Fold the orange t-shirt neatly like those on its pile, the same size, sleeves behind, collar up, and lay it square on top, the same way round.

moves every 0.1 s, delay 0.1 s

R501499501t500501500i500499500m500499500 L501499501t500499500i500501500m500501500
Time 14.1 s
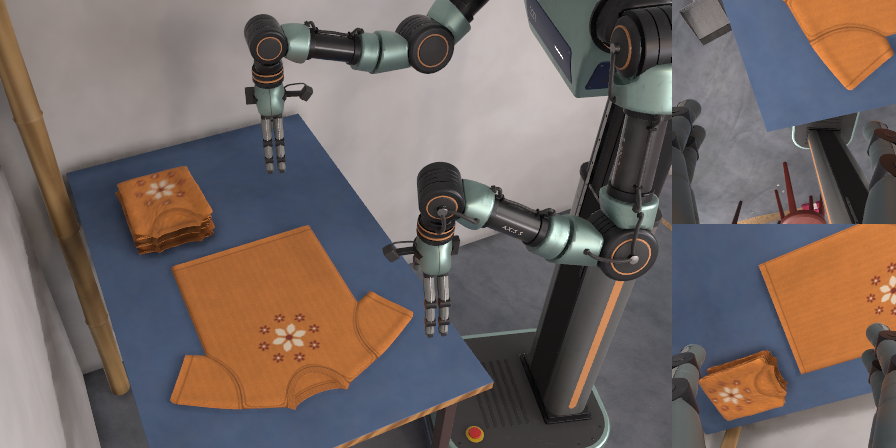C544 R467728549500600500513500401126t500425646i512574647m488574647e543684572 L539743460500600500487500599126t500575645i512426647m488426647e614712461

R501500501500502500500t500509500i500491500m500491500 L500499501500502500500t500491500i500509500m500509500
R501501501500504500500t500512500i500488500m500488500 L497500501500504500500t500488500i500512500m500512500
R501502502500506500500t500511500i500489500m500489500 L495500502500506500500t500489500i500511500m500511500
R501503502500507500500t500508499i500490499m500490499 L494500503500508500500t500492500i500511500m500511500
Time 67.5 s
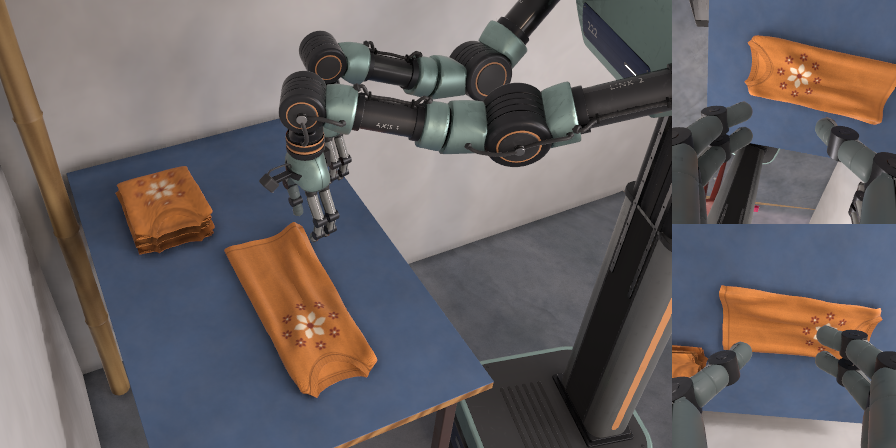C544 R494724523500600500554500416052t500465645i512534647m488534647e568687545 L487713473501600500446500584051t500535646i512467647m488466647e566662469

B513561463
B512555466
B510547471
B508538476
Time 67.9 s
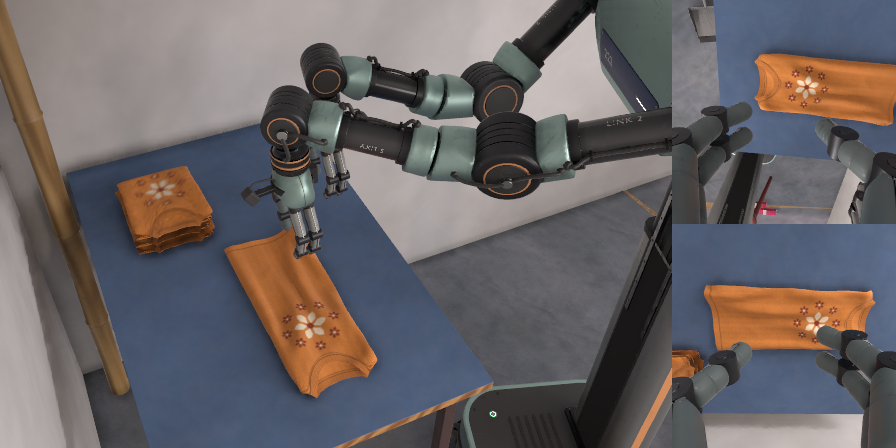C544 R494724514500600500545500411052t500465645i512534647m488534647e570687529 L482713465501600500455500589051t500535646i512467647m488466647e560663453

B505527483
B503518489
hold
hold
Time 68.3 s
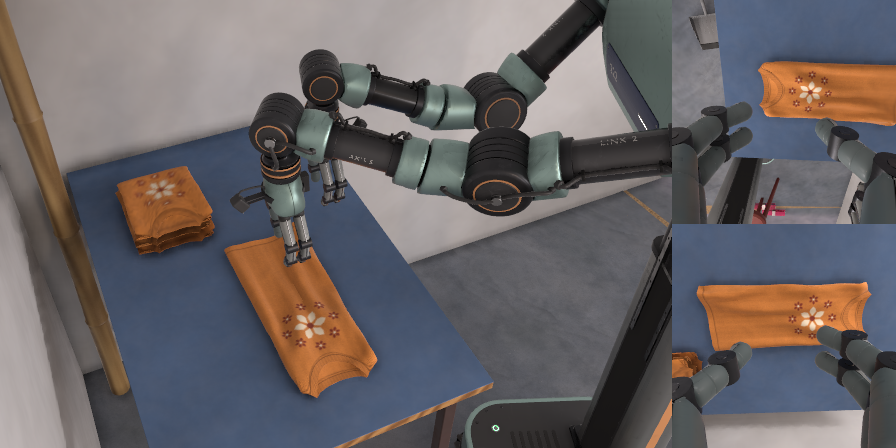C544 R494724511500600500542500409052t500465645i512534647m488534647e570687523 L480713462501600500458500591051t500535646i512467647m488466647e558663448

hold
hold
hold
hold
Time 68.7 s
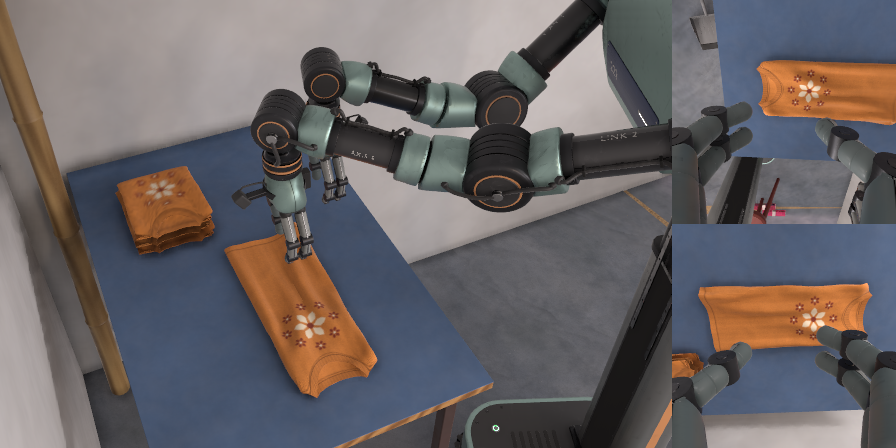C544 R494724513500600500542500409052t500465645i512534647m488534647e570687523 L480713464501600500458501591051t500535646i512467647m488466647e558663448

hold
hold
hold
hold
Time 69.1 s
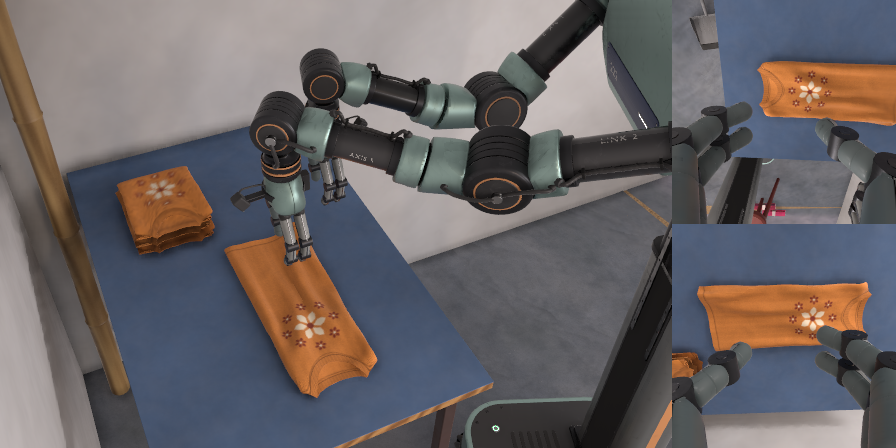C544 R494724512500600500542500409052t500465645i512534647m488534647e570687523 L480713463501600500458500591051t500535646i512467647m488466647e558663448

R501500500 L502500500
R501503500e498502501 L502503499e498500499
R501508500e498507501 L502507499e498506499
R502513500e498513501 L502512499e498511499
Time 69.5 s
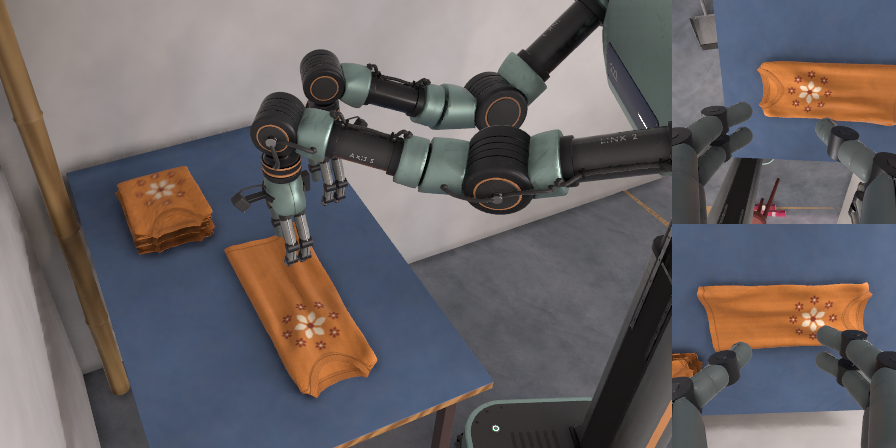C544 R494726512500600500542500409052t500465645i512534647m488534647e570688523 L480715463501600500458500591051t500535646i512467647m488466647e558664447

R501517500e498517501 L502517500e498515499
R501520500e498519501 L502521500e498517499
R501524500e499520501 L502524500e498518499
R502526500e499521501 L502525500e498519499
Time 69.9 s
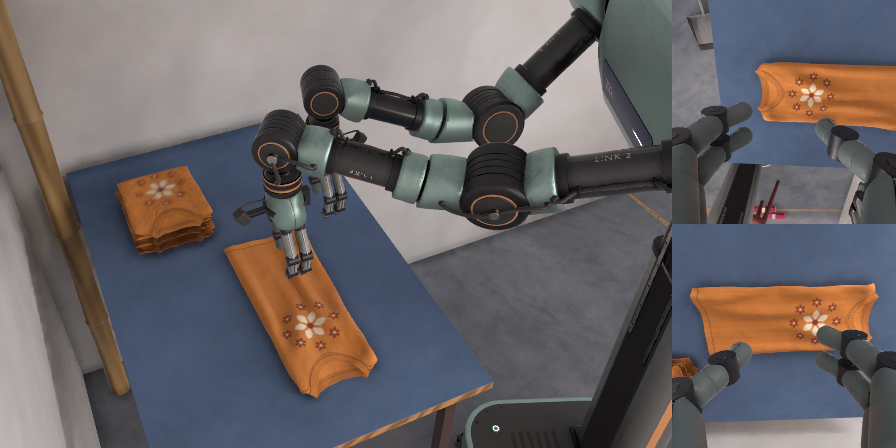C544 R494735512500600500542500409052t500465645i512534647m488534647e570697523 L480724463501600500458500591051t500535646i512467647m488466647e558673447

R502525500e499521501 L502524500e498519499
R501519500e498519501 L502520499e498518499
R501519500e498519501 L502519499e498518499
R501520500e498520501 L502520500e498518499
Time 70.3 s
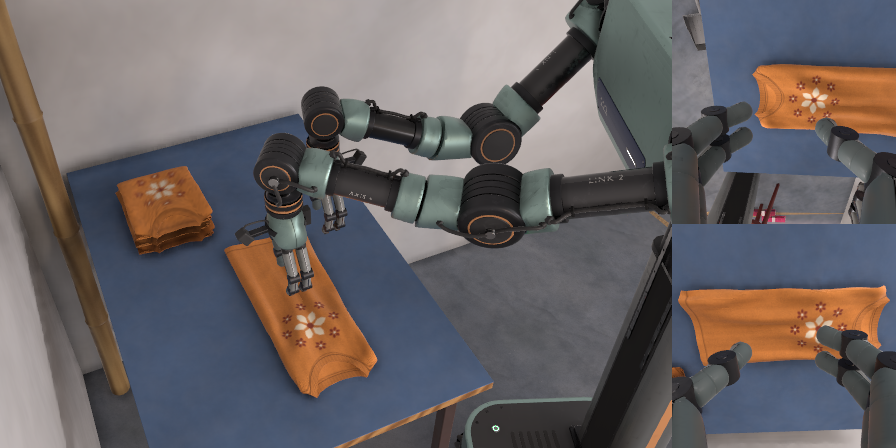C544 R494745512500600500542500409052t500465645i512534647m488534647e570706524 L480734463501600500458500591051t500535646i512467647m488466647e558682447

R502522500e498521501 L502521500e498519499
R502522500e498521501 L502522500e498519499
R501521500e498520501 L502521500e498519499
R501521500e498520501 L502521500e498519499
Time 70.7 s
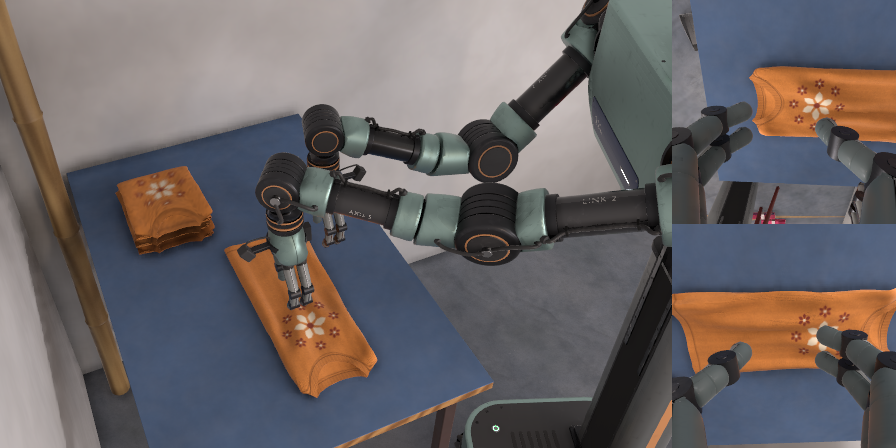C544 R494755512500600500542500409052t500465645i512534647m488534647e571715524 L480744463501600500458500591051t500535646i512467647m488466647e558691447

R501519500e498520501 L502519500e498519499
R502521500e498521501 L502521500e498520499
R501521500e498521501 L502521500e498519499
R501522500e498521501 L502522499e498520499
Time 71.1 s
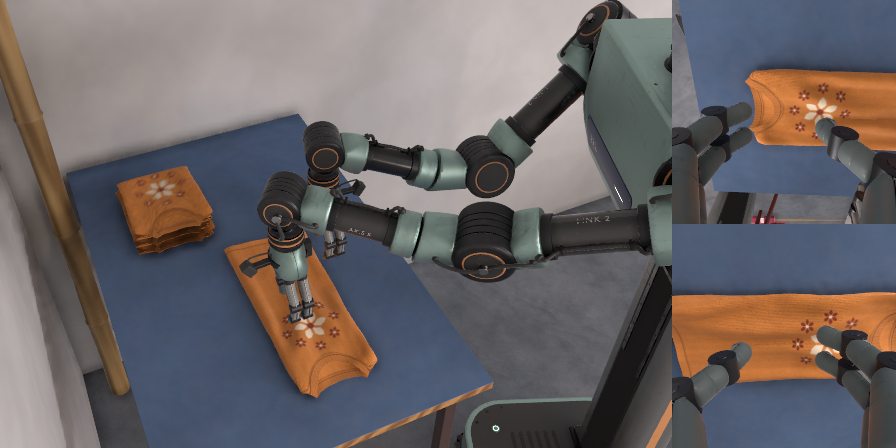C544 R494764512500600500542500409052t500465645i512534647m488534647e570725524 L480752463501600500458500591051t500535646i512467647m488466647e558700447

R501521500e498521501 L502521499e498519499
R502522500e498521501 L502521499e499520499
R502521500e498521501 L502521500e499519499
R501521500e498520501 L502521500e498519499
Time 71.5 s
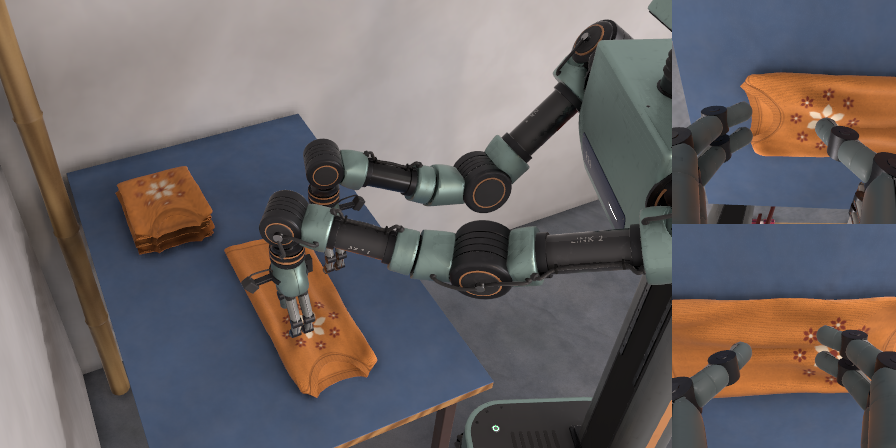C544 R494773512500600500542500409052t500465645i512534647m488534647e570734524 L480762463501600500458500591051t500535646i512467647m488466647e558710447

R501521500e498520501 L502521500e498519499
R501520500e498520501 L502520500e499519499
R501520500e498520501 L502520500e499519499
R501521500e498520501 L502521500e498519499
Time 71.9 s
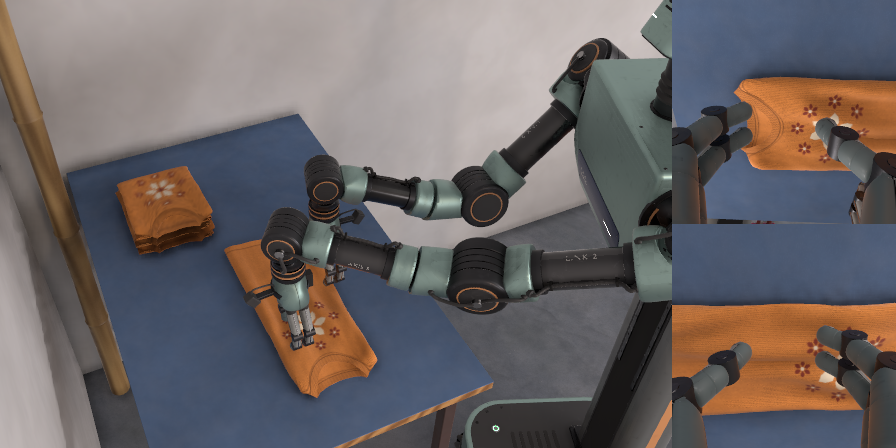C544 R494782512500600500542500409052t500465645i512534647m488534647e570743524 L480771463501600500458500591051t500535646i512467647m488466647e558719447

R501519500e498520500 L502519500e498519499
R501515500e497519500 L502515500e498518499
R501510499e497514500 L502510500e498513499
R502506499e498508500 L502506499e498506499
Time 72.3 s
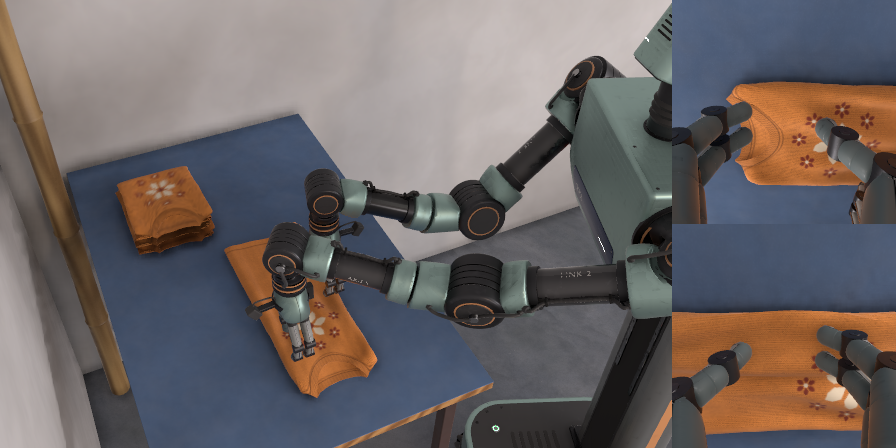C544 R494789512500600500542500409052t500465645i512534647m488534647e570752523 L480778463501600500458500591051t500535646i512467647m488466647e558727448

hold
hold
L502499500
hold
hold
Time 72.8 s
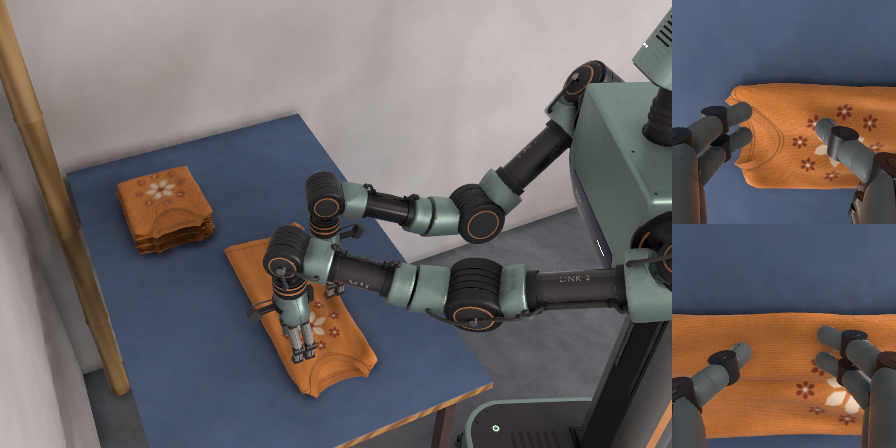C544 R494790512500600500542500409052t500465645i512534647m488534647e570752523 L480778463501600500458500591051t500535646i512467647m488466647e558728447

R500502500
R501505500
R501508500
R501509500
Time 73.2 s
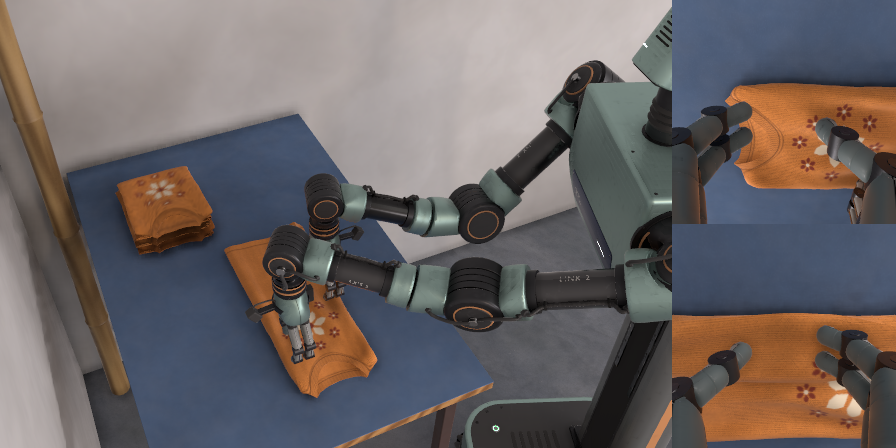C544 R494792512500600500542500409052t500465645i512534647m488534647e570752524 L480778463501600500458500591051t500535646i512467647m488466647e558728447

R501508499
R501506499
R501504499
R501501500
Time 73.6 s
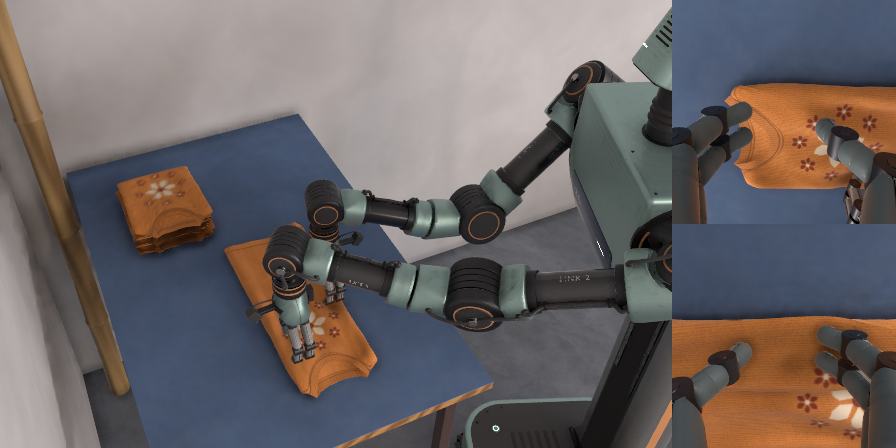C544 R494795512500600500542500409052t500465645i512534647m488534647e571753524 L480778463501600500458500591051t500535646i512467647m488466647e558728448

hold
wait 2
R501500500
R501502500
R501503500
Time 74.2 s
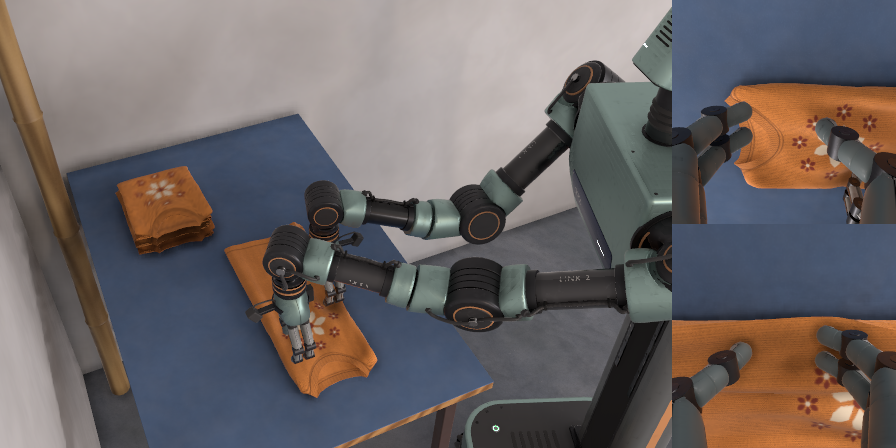C544 R493795512500600500542500409052t500465645i512534647m488534647e571753524 L480778463501600500458500591051t500535646i512467647m488466647e558728448

R501504500
R501503500
R501503500
R501504500
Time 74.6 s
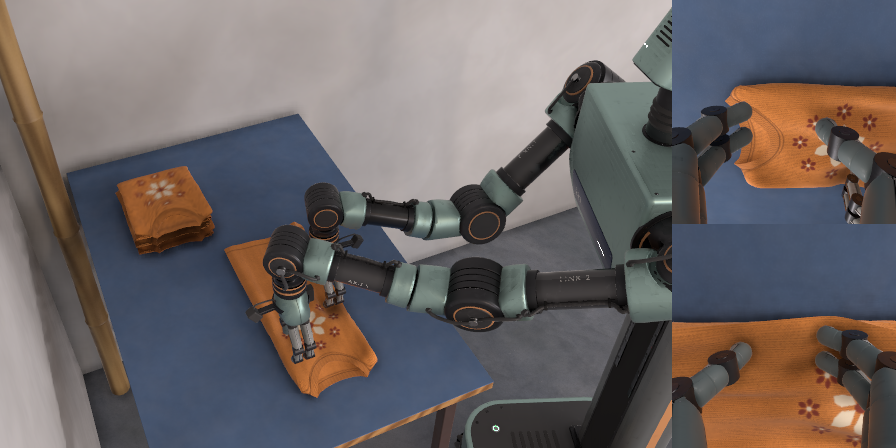C544 R493796512500600500542500409052t500465645i512534647m488534646e571753524 L480778463501600500458500591051t500535646i512467647m488466647e558728448

hold
hold
Rt500501500
hold
hold
Rm500501501
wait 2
Rt500505500i500495500m500495500
hold
R501503500
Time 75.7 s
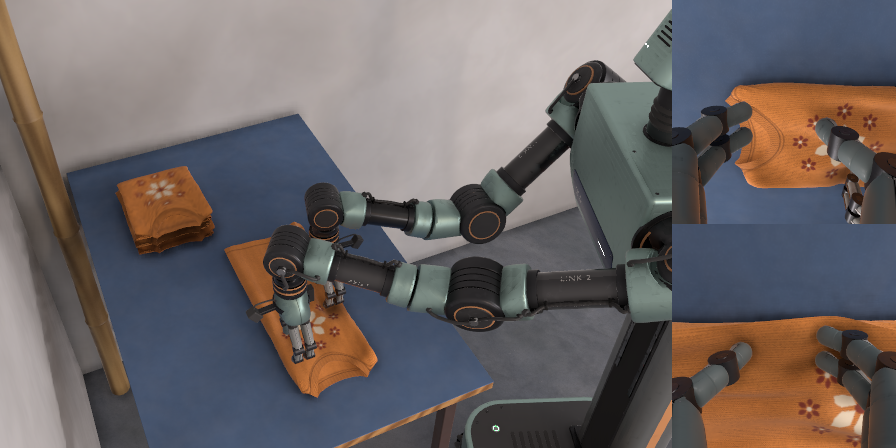C544 R493796512500600500542500409050t500466645i512533647m488533647e571753524 L480778463501600500458500591051t500535646i512467647m488466647e558728447

Rt500505500i500495500m500495500
Rt500505500i500495500m500495500
Rt500505500i500495500m500495500
Rt500505500i500495500m500495500
R502503501t500505500i500495500m500495500
Rt500505500i500495500m500495500
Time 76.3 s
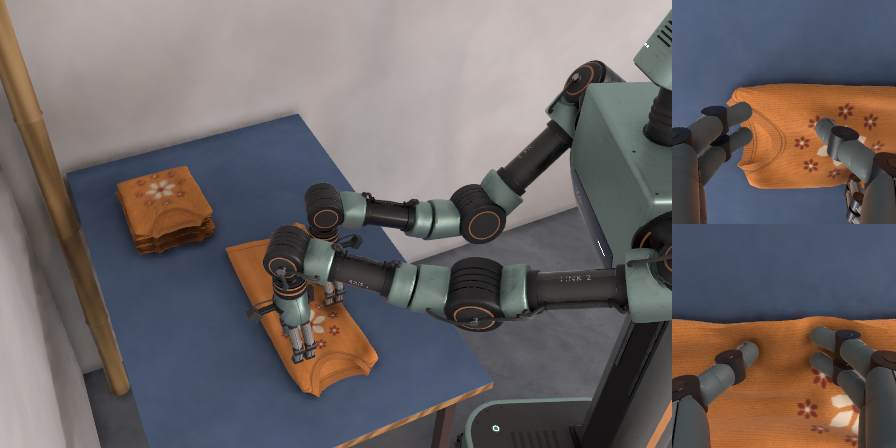C544 R493796511500600500542500409040t500471646i512528647m488529647e571753524 L480778463501600500458500591051t500535646i512467647m488466647e558728447

Rt500506500i500495500m500495500
Ri500495500m500495500
Rt500506500i500494500m500495500
Rt500506500i500494500m500495500
